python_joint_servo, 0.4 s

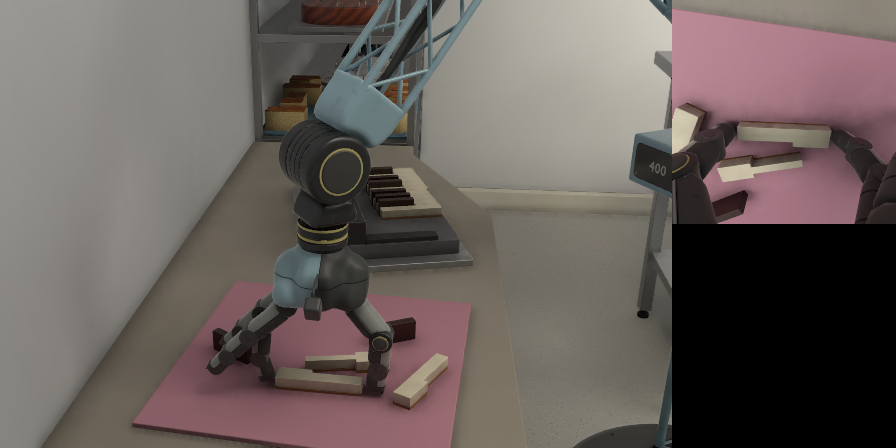R joints -4 47 0 94 -2 38 37, 786 45 34, 3 -1 -100, 85 -52 3, 116, tips 0 -71 176, 30 125 156, 0 69 179, -30 125 157. Torso joints 490. Base. Camera 1117 880 610, -36 -85 -39, -92 39 0
arm.servo_j([-0.062, 0.819, 0.007, 1.635, -0.030, 0.661, 0.642])
arm.gripper.move(0.116)
arm.move_thumb(0.000, -0.071, 0.176)
arm.move_index(0.030, 0.125, 0.156)
arm.move_middle(0.000, 0.069, 0.179)
arm.move_ring(-0.030, 0.125, 0.157)
torso.move(0.490)
base.move(0.000, 0.000, 0.000)

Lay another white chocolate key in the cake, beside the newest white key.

arm.gripper.move(0.090)
arm.move_thumb(0.000, -0.058, 0.177)
arm.move_index(0.030, 0.126, 0.155)
arm.move_middle(0.000, 0.057, 0.179)
arm.move_ring(-0.030, 0.126, 0.156)
base.move(0.000, 0.000, -0.001)
